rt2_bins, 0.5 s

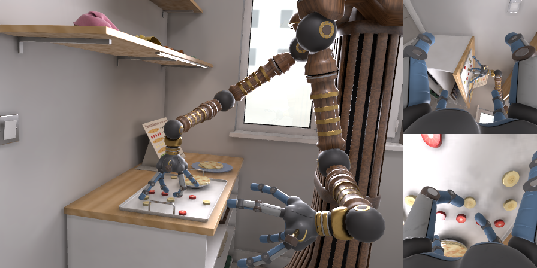R 594 125 33, 0 0 -100, 81 -58 0, 41, tips 0 -30 163, 146 0 157, 0 31 163, -146 0 157. L 239 561 142, 92 -31 -25, 39 62 67, 195, tips 0 110 179, 110 0 179, 0 -110 179, -110 0 179. Base. Camera 213 1417 512, 20 -97 -16, -98 -21 5

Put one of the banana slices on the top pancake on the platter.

0 127 128 108 128 128 128 202 128 128 128 128 128 128 128 128 128 128 128 128 128 128 128 128 128 128 0 128 128 128 128 128 128 128 128 128 128 128 128 128 128 128
